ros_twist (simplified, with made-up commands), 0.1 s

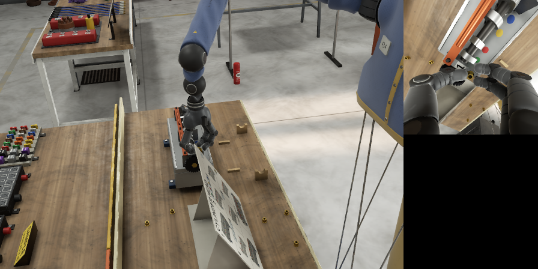R 699 -273 171, 0 0 -100, -85 -53 0, 12, tips 0 -18 158, 15 16 160, -15 17 160. Base. Camera 873 1090 1081, -12 -84 -52, -98 17 -5

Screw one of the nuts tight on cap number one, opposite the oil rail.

twist: {linear: {x: 0.010, y: 0.012, z: 0.002}, angular: {x: 0.03, y: 0.00, z: 1.79}}
gripper: {position: 0.012}
thumb: {thumb_x: 0.000, thumb_y: 0.000, thumb_z: 0.000}
index: {index_x: 0.000, index_y: 0.000, index_z: 0.000}
middle: {middle_x: 0.000, middle_y: 0.000, middle_z: 0.000}
cmd_vel: {linear: {x: 0.000, y: 0.000}, angular: {z: 0.00}}
